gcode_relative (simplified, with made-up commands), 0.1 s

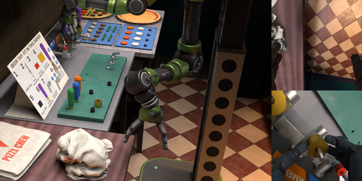R 699 -269 132, -15 10 -98, -82 54 18, 32, tips 0 -26 146, 12 23 147, -12 24 147. L 183 516 102, 10 17 -98, -100 -1 -10, 126, tips 0 75 145, 12 -74 147, -12 -74 147. Base. Camera 107 1697 994, 9 -86 -50, -99 -14 6

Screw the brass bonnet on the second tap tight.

T1 G91 G1 X-0.8 Y0.4 Z-1.0 A0.0 B0.0 C-9.7 S14.7
T1 M100 (thumb) 0.0 4.9 -1.9
T1 M100 (index) 0.0 -4.1 -1.2
T1 M100 (middle) 0.0 -3.9 -1.2
